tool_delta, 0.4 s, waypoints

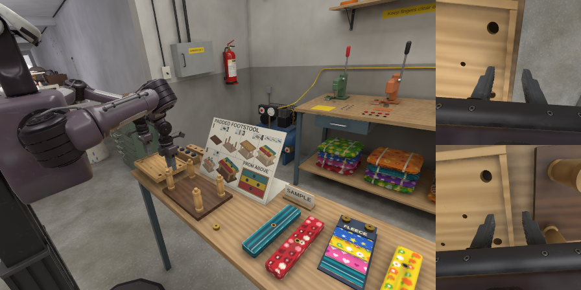R -285 511 930, 0 100 0, 67 0 -74, 40. L -466 510 1130, -1 100 0, -67 0 74, 41. Base. Camera 589, -4 41 91, 99 10 0

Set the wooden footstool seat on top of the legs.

R500500520500500500500 L499500519500499501500 B500500500
